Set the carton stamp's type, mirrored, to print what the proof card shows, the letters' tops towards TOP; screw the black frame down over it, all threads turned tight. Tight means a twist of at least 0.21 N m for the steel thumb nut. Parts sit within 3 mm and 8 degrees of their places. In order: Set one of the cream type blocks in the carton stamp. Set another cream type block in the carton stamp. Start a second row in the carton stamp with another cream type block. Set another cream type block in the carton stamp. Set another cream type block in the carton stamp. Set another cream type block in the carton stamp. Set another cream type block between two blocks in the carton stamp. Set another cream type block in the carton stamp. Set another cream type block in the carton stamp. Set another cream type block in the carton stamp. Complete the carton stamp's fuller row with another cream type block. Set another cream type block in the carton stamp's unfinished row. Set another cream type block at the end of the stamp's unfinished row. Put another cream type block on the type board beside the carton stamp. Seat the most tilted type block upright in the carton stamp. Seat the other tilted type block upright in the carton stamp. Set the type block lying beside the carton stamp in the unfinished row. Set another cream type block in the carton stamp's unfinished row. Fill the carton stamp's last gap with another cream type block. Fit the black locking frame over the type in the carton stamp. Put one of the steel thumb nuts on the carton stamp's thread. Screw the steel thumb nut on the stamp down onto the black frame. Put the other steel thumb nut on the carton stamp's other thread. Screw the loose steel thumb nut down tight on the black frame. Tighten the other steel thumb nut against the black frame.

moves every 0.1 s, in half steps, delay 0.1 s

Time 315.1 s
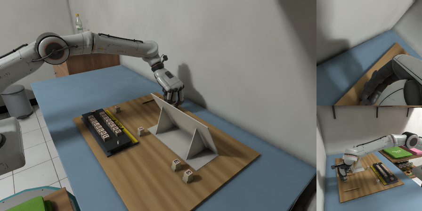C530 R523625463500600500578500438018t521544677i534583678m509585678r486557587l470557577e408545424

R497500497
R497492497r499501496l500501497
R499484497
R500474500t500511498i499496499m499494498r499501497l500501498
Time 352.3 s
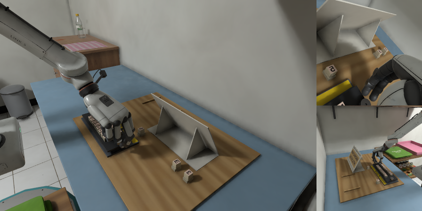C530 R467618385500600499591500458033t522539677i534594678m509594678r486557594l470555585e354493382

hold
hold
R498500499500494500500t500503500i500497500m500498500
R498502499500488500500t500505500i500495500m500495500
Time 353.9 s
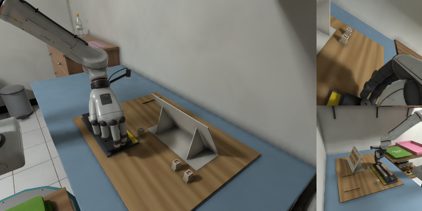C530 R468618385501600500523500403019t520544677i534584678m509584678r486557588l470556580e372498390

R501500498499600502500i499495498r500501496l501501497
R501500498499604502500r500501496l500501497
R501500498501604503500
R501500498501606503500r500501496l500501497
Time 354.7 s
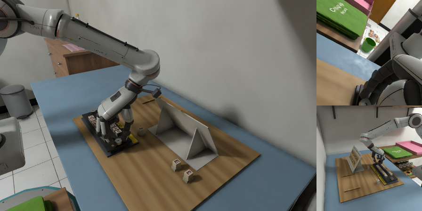C530 R467618385501600497403500477019t520545677i534585678m509585678r486559581l469559573e403518387

R500500496502598501500
R497500497503590499500
R497500497503576499500
R497500497503560499500
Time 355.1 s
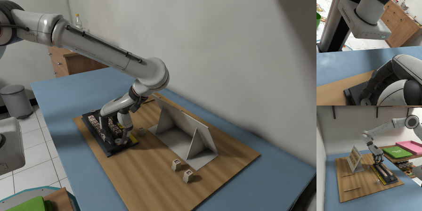C530 R467619385499600497409500542019t520545677i534585678m508584677r486560580l469559572e404519378

R497500497503534499500
hold
hold
R497498497t504509498i499496499m500497499
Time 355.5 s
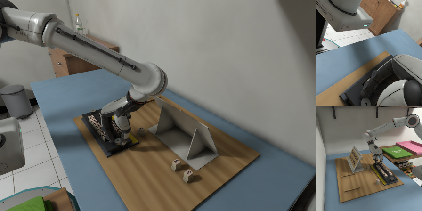C530 R467619385499600498417500555019t520545677i534585678m508584677r486560580l469559572e403518376

R497496497501496498500t501503500i500499500m500499500
R497496497501478498500t500499500i500501500m500501500
R497496497501456498500t500499500m500501500
R498498499500434500500t500498500i500502500m500502500
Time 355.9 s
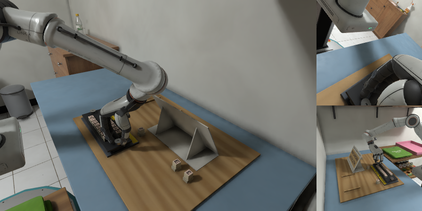C530 R467618385500600499409500540021t520543677i534586678m508586678r486560580l469559572e403518378

R500498500498420499500t500498500i500503500m500502500
R499498502498408499500t500495500i500507500m500507500r500499502l500499502
R498498499497402501500t501497500m500507500r501496504
R498498499497400501500r500498508l501497507
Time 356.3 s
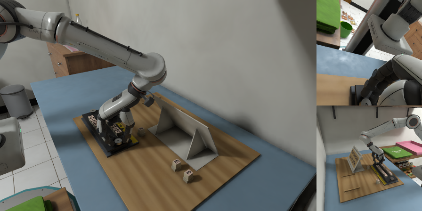C530 R467618385501600499403500475031t520539677i534592678m508592678r486559581l468559574e402518387

R499498502498398499500r500499506l501499504
R499496502498398499500m501500500r500500504l501498508
R499496502496398499500r500500503l501499506
R499496502498396499500r500500503
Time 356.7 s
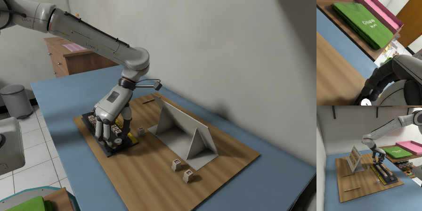C530 R468618385501600500449500414033t521539677i534593678m509594678r486557588l469556582e390509393

R497496501498400499500r500500503
R498498499498402499500r500500503l500500501
R497498501499404497500r500500503
R497496501501408498500
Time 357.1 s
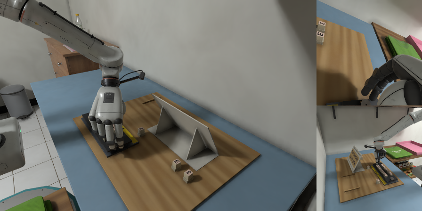C530 R468618385500600499522499402033t521539677i534593678m509594678r486557592l469556584e373499390

R497496501501412498500
R497498501501414498500
R496498500501420498500
R496496500501432496500
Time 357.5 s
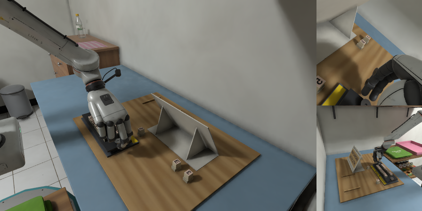C530 R468618385499600499577500436033t521539677i534593678m509594678r486557593l469556584e359494384

R498496499501446496500
R500498500503470499500
R500498500503490499500
hold
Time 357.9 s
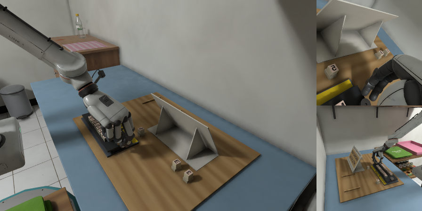C530 R467618386499600499591500458033t521539677i534593678m509594678r486557593l469556584e354493382

hold
R499500497501494498500t500504500i500496500m500497500
R499502497501490498500t500506500i500494500m500495500
R499502497500492500500m500495500
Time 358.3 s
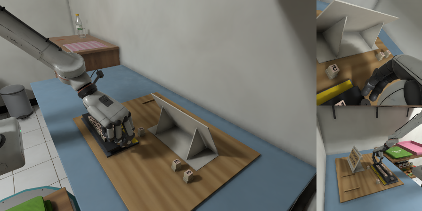C530 R468619385500600500592500462027t521542677i534590678m509591678r486557593l469556584e353493381

Rt500502500i499494500m500495500
Rt500500499i500494500m500495500
R500500500500504500500i500494500m500495500
R498500499500520500500i500499500m500495500
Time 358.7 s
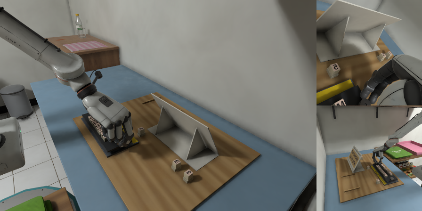C530 R468619385500600500593500462021t521542677i534584679m509585678r486557593l469556584e353493381

R497500501500542500500i499501499m500495500
R497500501500562500500i499496499m500499500
R500500500500578500500t501504499i499493498m499498498r500500499l501500499
R500500500499584502500t501508498i499491498m499496497r500500496l501501496
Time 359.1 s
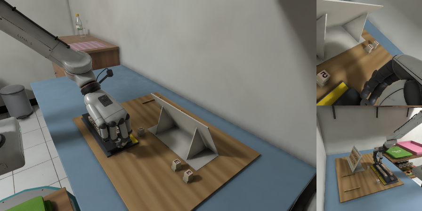C530 R468618385501600500568499426020t521542676i534584679m509584678r486557593l470556584e360494385

R499502502499588502500t502511498m499495498
R499500502499592502500r500500496l501501496
R500500500499596502500r500500496l501501497
R500502500499600502500r500500496l501501497
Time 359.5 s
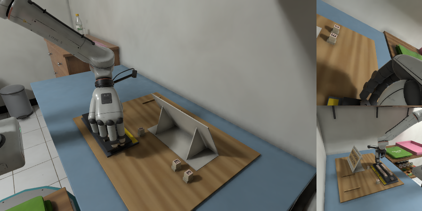C530 R468618385502600500505499400018t520543676i534583678m508582678r486557588l470557579e376500391

R502502501499604502500r500501496l500501497
R502502501501604503500r499501496l500500497
R500502500501606503500r499501496l500501497
R501502498502604501500
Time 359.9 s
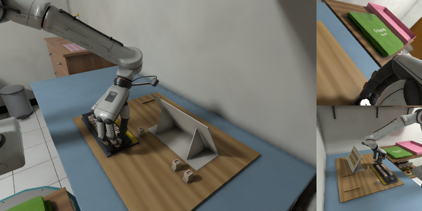C530 R467618385501600498432499427018t520543676i534583679m508583678r486558583l470558575e394512392

R503502499502604501500m500496498r500501497l500501497
R501502498502606501500
R501502498502602501500r500502498
R501500496503598499500
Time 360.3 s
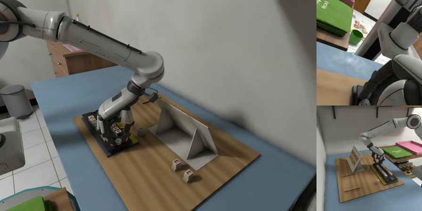C530 R467618385500600497400500497018t520544676i534583679m508583678r486559580l469559573e404519385

R501500496503588499500
R500500496503574499500
R499500497503558499500
R499500497503534497500
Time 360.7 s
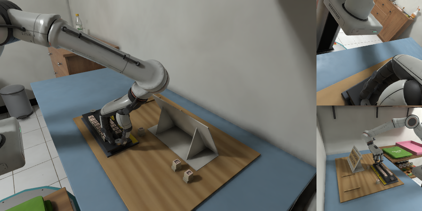C530 R467619385498600497414500551018t520544676i534583679m508583678r486560580l469559572e403518377

R500500496
hold
Rt504509498i498492498r499501499
Rt503507498i499494498m500496498
R499498497t501502499i500498499m500499499r500501500
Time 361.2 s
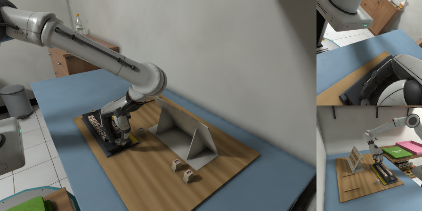C530 R467618385499600499417500556018t520544676i534583679m509584678r485561579l469559572e402518376

R499496497500496500500t500499500i500501500m500501500r501500500
R499496497500478500500t500499500i500501500m500501500
R499498497500454500500t500498500i500502500m500502500r500499500
R501498498498432499500t500497500i500502500m500502500
R500498500498418499500t500494500i500507500m500507500r499499502l500499502
